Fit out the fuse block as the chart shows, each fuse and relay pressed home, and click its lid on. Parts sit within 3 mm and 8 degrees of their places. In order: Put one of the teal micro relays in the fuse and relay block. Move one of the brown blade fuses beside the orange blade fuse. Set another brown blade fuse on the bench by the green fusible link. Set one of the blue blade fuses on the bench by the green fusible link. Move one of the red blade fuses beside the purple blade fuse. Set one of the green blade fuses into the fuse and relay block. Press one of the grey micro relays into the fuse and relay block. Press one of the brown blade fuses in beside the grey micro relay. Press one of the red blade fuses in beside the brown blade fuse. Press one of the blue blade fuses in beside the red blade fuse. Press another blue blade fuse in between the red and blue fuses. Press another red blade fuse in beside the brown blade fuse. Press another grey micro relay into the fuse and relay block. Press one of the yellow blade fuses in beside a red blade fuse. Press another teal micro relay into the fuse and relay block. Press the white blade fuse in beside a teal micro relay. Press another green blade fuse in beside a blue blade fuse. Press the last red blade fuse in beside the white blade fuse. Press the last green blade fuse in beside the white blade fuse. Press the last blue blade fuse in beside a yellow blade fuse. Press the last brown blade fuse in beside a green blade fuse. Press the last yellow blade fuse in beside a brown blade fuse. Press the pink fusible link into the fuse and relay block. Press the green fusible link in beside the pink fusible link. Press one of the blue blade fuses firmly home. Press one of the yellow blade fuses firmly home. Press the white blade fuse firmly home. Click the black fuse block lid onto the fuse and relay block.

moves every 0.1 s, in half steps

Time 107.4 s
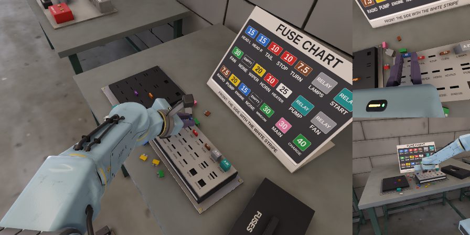C551 R516630347574549546552501415018e466568252

R496518499503494496500
R502512500
hold
hold
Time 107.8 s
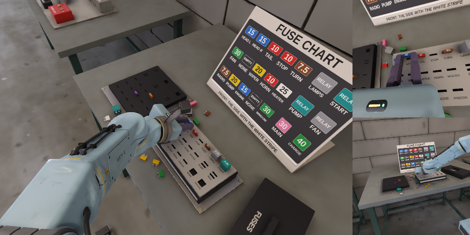C551 R515633347574547548554501416018e465568252

hold
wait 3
R500504500
R500508500502498498500
R500510500
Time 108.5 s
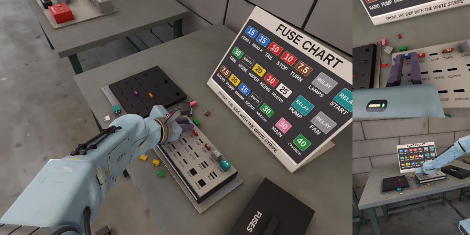C551 R515634347574546549555501416018e465568253

R500508500
R500508502
R500508500
R500510500
